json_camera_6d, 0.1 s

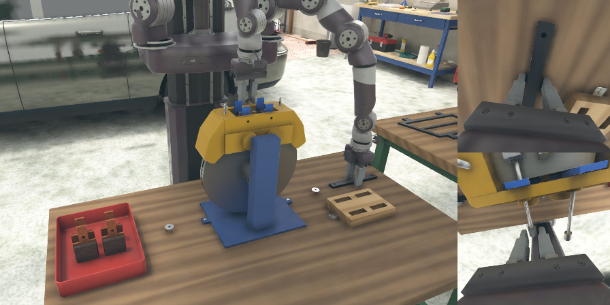R 54 -158 1079, -3 85 52, -92 17 -34, 22. L 446 95 1280, -1 89 45, 37 42 -82, 36. Base. Camera 1377, 1 -89 -46
{"right": {"position": [0.054, -0.158, 1.079], "rotation": [0.379, 0.493, -0.784, -0.925, 0.170, -0.340], "gripper": 0.022}, "left": {"position": [0.446, 0.095, 1.280], "rotation": [0.928, -0.159, 0.337, 0.373, 0.425, -0.825], "gripper": 0.036}, "base": [0.000, 0.000, 0.000]}

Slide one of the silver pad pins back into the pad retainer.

{"right": {"position": [0.048, -0.163, 1.089], "rotation": [0.380, 0.436, -0.816, -0.925, 0.169, -0.341], "gripper": 0.022}, "left": {"position": [0.446, 0.094, 1.280], "rotation": [0.928, -0.159, 0.337, 0.373, 0.425, -0.825], "gripper": 0.036}, "base": [0.000, 0.000, 0.000]}
